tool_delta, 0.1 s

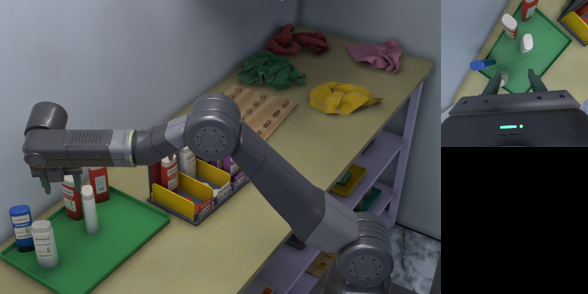R -366 1002 1248, -3 97 26, 99 0 11, 59. Base. Camera 1212, 0 58 82, 100 0 0

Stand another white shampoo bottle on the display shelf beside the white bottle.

R472461507499500502500 B500500500
